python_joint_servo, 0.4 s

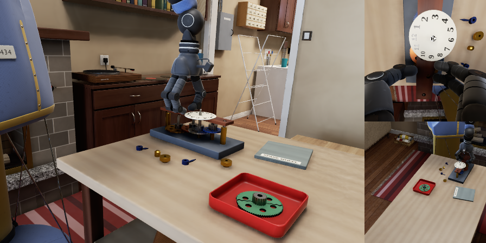R joints 119 17 -115 105 -70 23 -63, 721 -2 89, -1 -4 -100, -54 -84 4, 34, tips 0 -28 159, 15 28 160, -15 28 160. Torso joints 513. Camera 845 -823 278, -15 95 -26, 98 17 4
arm.servo_j([2.084, 0.296, -2.014, 1.826, -1.222, 0.401, -1.092])
arm.gripper.move(0.034)
arm.move_thumb(0.000, -0.028, 0.159)
arm.move_index(0.015, 0.028, 0.160)
arm.move_middle(-0.015, 0.028, 0.160)
torso.move(0.513)

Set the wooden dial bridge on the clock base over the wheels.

arm.servo_j([2.073, 0.295, -2.018, 1.829, -1.216, 0.388, -1.088])
arm.gripper.move(0.019)
arm.move_thumb(0.000, -0.015, 0.153)
arm.move_index(0.015, 0.017, 0.156)
arm.move_middle(-0.015, 0.017, 0.156)
